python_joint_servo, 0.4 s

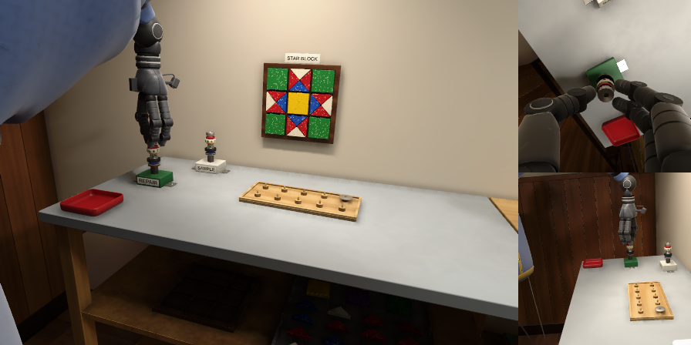R joints 123 -12 -107 88 -67 33 -70, 622 335 127, -1 0 -100, -15 -99 0, 25, tips 0 -25 176, 15 23 178, -15 23 178. Torso joints 464. Camera 105 -457 331, 74 60 -31, 64 -77 3
arm.servo_j([2.139, -0.207, -1.861, 1.535, -1.168, 0.579, -1.216])
arm.gripper.move(0.025)
arm.move_thumb(0.000, -0.025, 0.176)
arm.move_index(0.015, 0.023, 0.178)
arm.move_middle(-0.015, 0.023, 0.178)
torso.move(0.464)

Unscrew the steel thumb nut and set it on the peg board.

arm.servo_j([2.057, -0.192, -1.766, 1.508, -1.307, 0.502, -0.436])
arm.move_middle(-0.015, 0.023, 0.177)
